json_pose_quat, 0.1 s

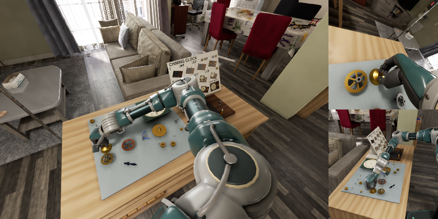R 546 -91 44, -1 0 -100, 88 47 -1, 8, tips 15 33 124, 24 56 125, 6 55 125, -10 40 65, -21 39 59. Base. Head -49 47. Camera 106 -63 649, 45 -51 -73, -75 -66 0
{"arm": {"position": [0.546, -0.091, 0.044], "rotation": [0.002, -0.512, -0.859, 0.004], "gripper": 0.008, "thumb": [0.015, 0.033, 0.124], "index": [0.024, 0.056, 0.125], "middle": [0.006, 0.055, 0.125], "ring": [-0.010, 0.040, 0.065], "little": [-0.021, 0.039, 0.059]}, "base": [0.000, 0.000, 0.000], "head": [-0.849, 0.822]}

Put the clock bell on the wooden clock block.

{"arm": {"rotation": [0.003, -0.513, -0.859, 0.005], "gripper": 0.000, "thumb": [0.016, 0.041, 0.123], "index": [0.023, 0.053, 0.125], "middle": [0.006, 0.052, 0.124], "ring": [-0.010, 0.040, 0.062], "little": [-0.020, 0.039, 0.056]}, "head": [-0.847, 0.822]}
